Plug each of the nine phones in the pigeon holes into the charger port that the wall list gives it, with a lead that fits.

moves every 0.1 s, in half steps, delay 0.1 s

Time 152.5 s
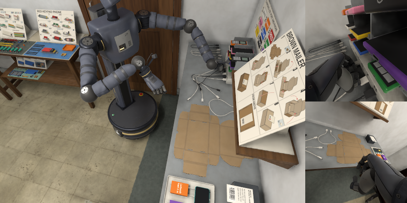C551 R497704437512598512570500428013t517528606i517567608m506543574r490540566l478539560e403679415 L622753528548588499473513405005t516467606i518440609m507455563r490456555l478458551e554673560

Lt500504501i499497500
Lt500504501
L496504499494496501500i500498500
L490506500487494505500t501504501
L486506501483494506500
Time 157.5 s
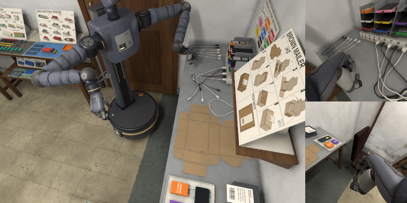C551 R433689386534594499497500400013t517528606i517567608m506543574r490540566l478539560e340662430 L564739541529591471429500429011t518471607i518435608m507456574r490460566l478461559e549661605

hold
hold
hold
hold
hold
B503500498
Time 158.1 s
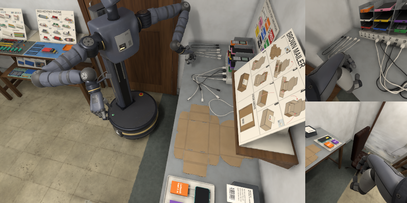C551 R433689386534594499497500400013t517528606i517567608m506543574r490540566l478539560e340662430 L562739541528591470427500431011t518471607i518435608m507456574r490460566l478461559e548662607

B511500491
B522500482
B533499472
R503506493 L503502493 B544499464
B552498458
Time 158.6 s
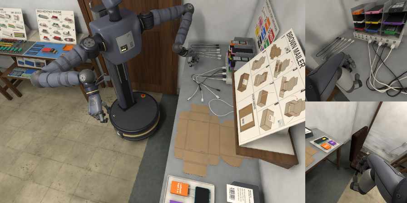C551 R431689380534594497492500400013t517528606i517567608m506543574r490540566l478539560e340662427 L567739529526591469424499435011t518471607i518435608m507456574r490460566l478461559e557662594

R499502496 L501500496 B559497453
B563497448
B566497448
L500500498 B566497448
B564497448
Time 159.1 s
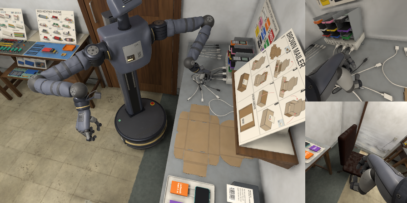C551 R421689355533594491475500403013t517528606i517567608m506543574r490540566l478539560e340662419 L581739477520591465414500449011t518471607i518435608m507456574r490460566l478461559e583662544

B560497452
B553498458
B545498465
B535499472
B524499481
